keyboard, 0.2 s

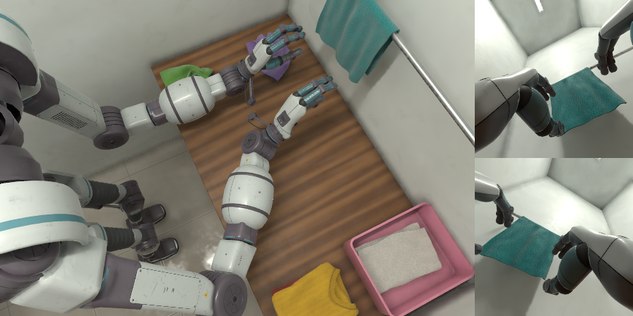R 249 864 505, 86 4 50, 4 -100 0, 70, tips 21 13 153, 30 103 155, 6 103 155. L 181 855 667, 94 -14 30, 13 99 5, 70, tips 21 -13 153, 30 -103 155, 6 -103 154. Base. Camera 1148, 0 94 33, 100 0 0

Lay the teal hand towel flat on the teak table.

R> d6 r8 w7 i2 q2 l5 L> d3 r2 w3 q1 l1
